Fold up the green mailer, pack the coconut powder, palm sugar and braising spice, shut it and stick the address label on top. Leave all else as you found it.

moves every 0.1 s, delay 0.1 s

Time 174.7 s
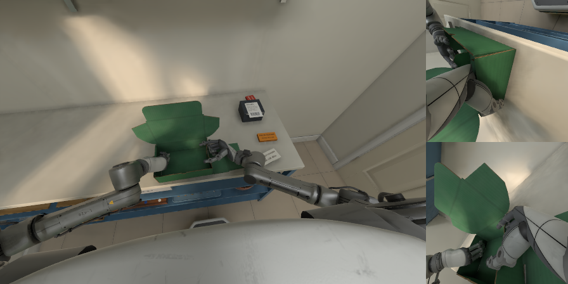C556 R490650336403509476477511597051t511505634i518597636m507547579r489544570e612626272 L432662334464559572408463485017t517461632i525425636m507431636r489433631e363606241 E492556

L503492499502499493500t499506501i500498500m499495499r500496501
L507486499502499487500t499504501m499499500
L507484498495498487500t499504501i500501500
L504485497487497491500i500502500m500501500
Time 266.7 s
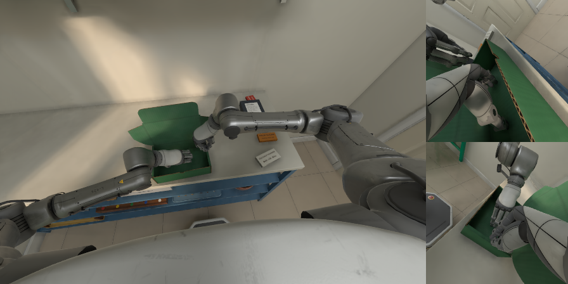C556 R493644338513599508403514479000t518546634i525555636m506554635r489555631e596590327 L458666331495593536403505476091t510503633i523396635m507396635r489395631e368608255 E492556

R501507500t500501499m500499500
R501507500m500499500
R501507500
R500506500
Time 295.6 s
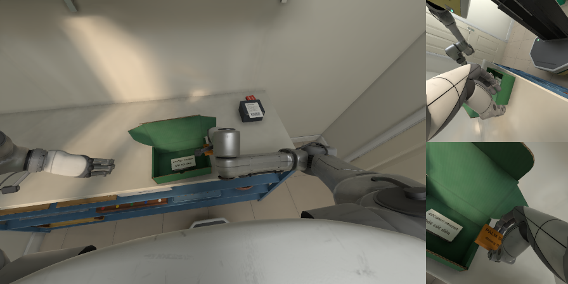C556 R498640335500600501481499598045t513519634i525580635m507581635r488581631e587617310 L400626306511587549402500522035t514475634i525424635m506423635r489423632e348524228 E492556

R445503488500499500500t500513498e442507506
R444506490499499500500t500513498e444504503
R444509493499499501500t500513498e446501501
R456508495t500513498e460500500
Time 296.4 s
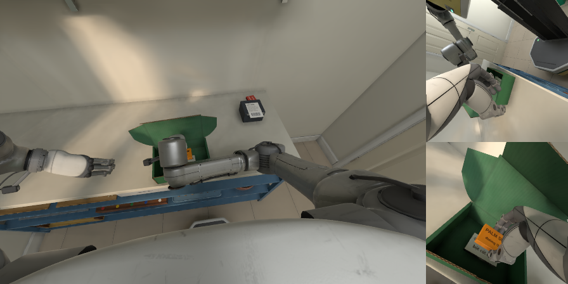C556 R463644329501600500479500598045t513519634i525580635m507581635r488581631e552620313 L400626306511587549402500522035t514475634i525424635m506423635r489423632e349524228 E492556

Rt500513498
R501502499t500513498
R502517500t500513498
R503532502t500513498i499494499
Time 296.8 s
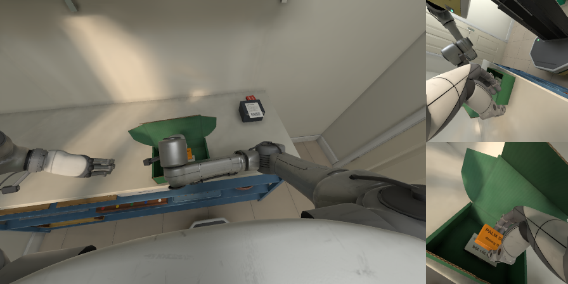C556 R462644329500600500479500598045t513519634i525580635m507581635r488581631e552620313 L400626306511587549402500522035t514475634i525424635m506423635r489423632e349524228 E492556

R503534502t500513498
R502527501t500513498e506504495
R502521499t500513498e504502497
R501516499t500510499i500495500
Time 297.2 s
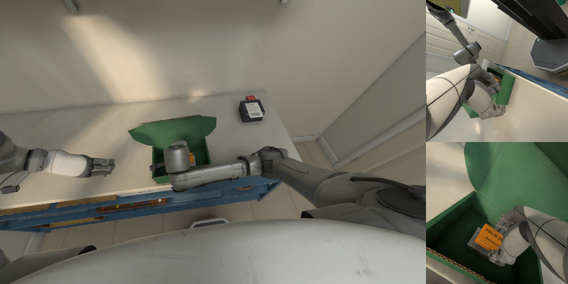C556 R463657329500600500479500598045t513519634i525580635m507581635r488581631e555623309 L400626306511587549402500522035t514475634i525424635m506423635r489423632e349524228 E492556

R501508499t500503500i500498500m500499500r500499500
Rt500499500i500500499m500501500r500501500
R501499499i500501500
Ri500501500m500501500r500501500
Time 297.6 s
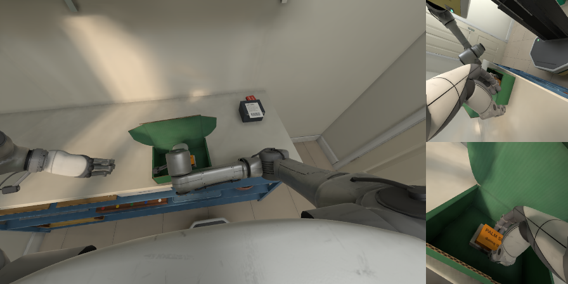C556 R463661330500600500479500598048t513517634i525581635m507582635r488582632e556624309 L400627306511587549402500522035t514475634i525424635m506423635r489423632e349524228 E492556

Rt500499500i500501500m500501500r500502500
Rt500497500i500503500m500503500r500503500
Rt499493500i500507500m500507500r500508500
Rt499496500
hold
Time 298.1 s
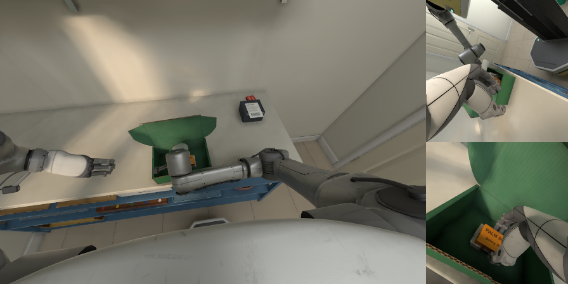C556 R463662329500600500479500598059t512513634i525587635m507587635r488588632e556624308 L400627306511587549402500522035t514475634i525424635m506423635r489423632e349524228 E492556

hold
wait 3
R501483499
R502468499
R501459498e491490511
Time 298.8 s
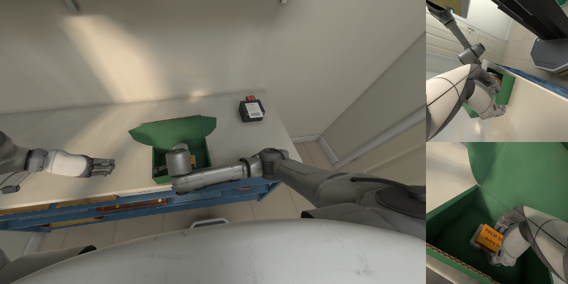C556 R463659329500600500479500598061t512512634i525589635m507589635r488590632e556624309 L400627306511587549402500522035t514475634i525424635m506423635r489423632e349524228 E492556

R505462498i500501500m500501500e494490512
R524472499500497499500t499496500i500505500m500505500r500504500e516492510
R545483501500494498500t499493500i500508500m500508500r500507500e542494507
R557489502500492498500e558492503
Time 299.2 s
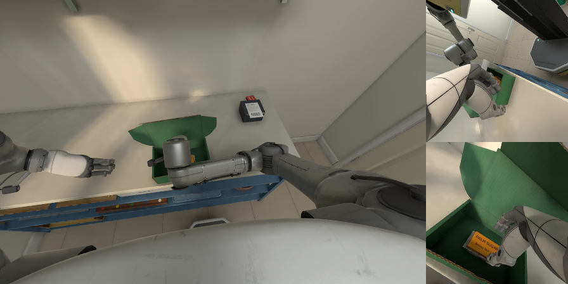C556 R467645329500600500477500597064t512511634i525591635m507591635r488591632e557621313 L400627306511587549402500522035t514475634i525424635m506423635r489423632e349524228 E492556

R560491504500492499500e562489500
R559494507500492498500e565484498
R556496510500492498500e565479496
R556496513500491498500e567473493
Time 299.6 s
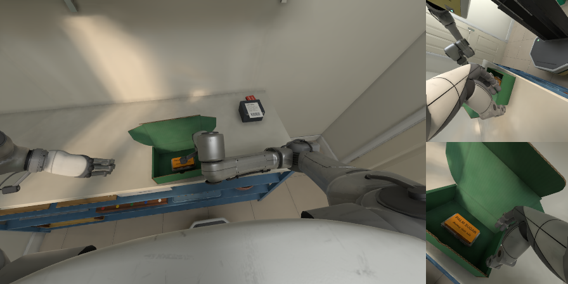C556 R490641331502600501466500594076t511505634i525597635m507597635r488597632e582616313 L400626306511587549402500522035t514475634i525424635m506423635r489423632e348524228 E492556

R556496516500491498500e567469489
R556497519500491498500e564465485
R555498520500492499500e561461482
R554498521501492499500e556458480
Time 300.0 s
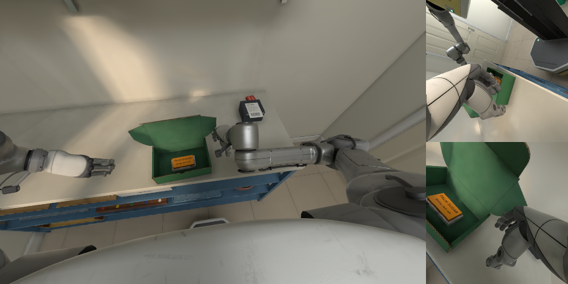C556 R513640338505600501454501589076t511505634i525597635m507597635r488597632e610604309 L400627306511587549402500522035t514475634i525424635m506423635r489423632e348524228 E492556

R554498522501492499500e551455478
R555497522501491499500
R555497521501491499500
R554497521502492499500
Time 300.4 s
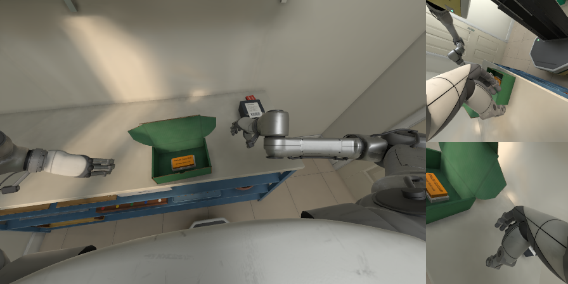C556 R534639348506600503443501582076t511505634i525597635m507597635r488597632e631585300 L400626306511587549402500522035t514475634i525424635m506423635r489423632e348524228 E492556

R553496522502492499500
R554496522502492499500
R554496522501492499500
R553497522501491499500
